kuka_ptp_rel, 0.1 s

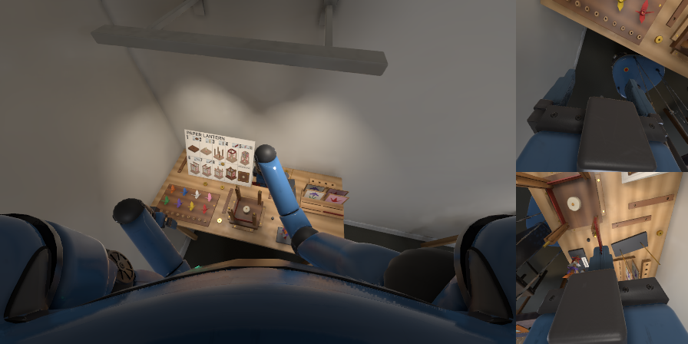R joints -26 16 99 -1 -114 -52, 483 -26 259, 3 -1 -100, 97 -23 3, 3. L joints 40 -13 131 0 -112 -40, 292 396 254, 9 8 -99, 0 -100 -8, 94. Torso joints 839. Base. Camera 99 0 965, 54 0 -84, 0 -100 0

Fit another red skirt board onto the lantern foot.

R: PTP_REL {A1 -2.14, A2 2.13, A3 -3.10, A4 0.08, A5 0.49, A6 2.18}
R: GRIP(0.0)
L: PTP_REL {A1 0.00, A2 -0.03, A3 0.05, A4 0.00, A5 -0.01, A6 0.00}
